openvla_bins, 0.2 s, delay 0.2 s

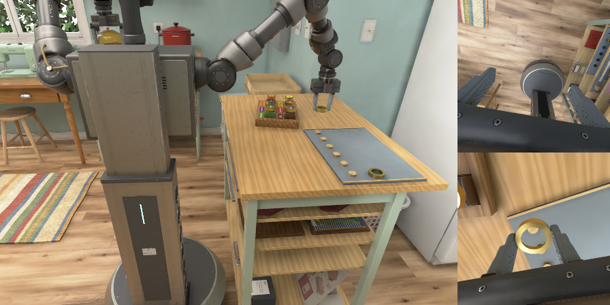R 402 -194 1236, 0 88 48, 100 1 0, 50. L -549 -506 1322, -1 87 49, 100 -2 5, 110. Base. Camera 1390, 1 -87 -49

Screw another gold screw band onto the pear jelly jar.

116 108 157 127 69 94 87 128 128 128 128 128 128 255 128 128 128
